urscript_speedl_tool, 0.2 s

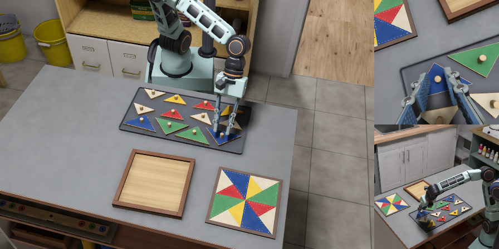R 113 1012 875, -15 88 -44, -94 0 33, 29. Camera 1074, -1 75 66, 100 1 0

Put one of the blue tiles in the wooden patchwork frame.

speedl(in_tool([-0.002, 0.000, 0.004, 0.00, 0.00, 0.00]), a=5)
rq_move(201)
